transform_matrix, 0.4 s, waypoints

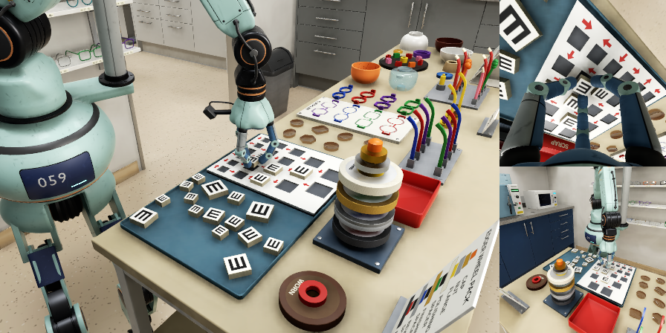R 278 375 38, 0 0 -100, -43 90 0, 26, tips 0 -19 146, 20 11 146, -19 11 146. Base. Camera 905 -59 485, -70 48 -52, 57 82 -2
matrix: -0.902 -0.432 -0.004 0.278 -0.432 0.902 -0.004 0.375 0.006 -0.002 -1.000 0.038; gripper: 0.026; thumb: 0.000 -0.019 0.146; index: 0.020 0.011 0.146; middle: -0.019 0.011 0.146
base: 0.000 0.000 0.000

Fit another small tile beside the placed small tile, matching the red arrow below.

matrix: -0.931 -0.365 -0.005 0.278 -0.365 0.931 -0.004 0.372 0.006 -0.002 -1.000 0.033; gripper: 0.011; thumb: 0.000 -0.017 0.146; index: 0.009 0.009 0.142; middle: -0.010 0.009 0.144
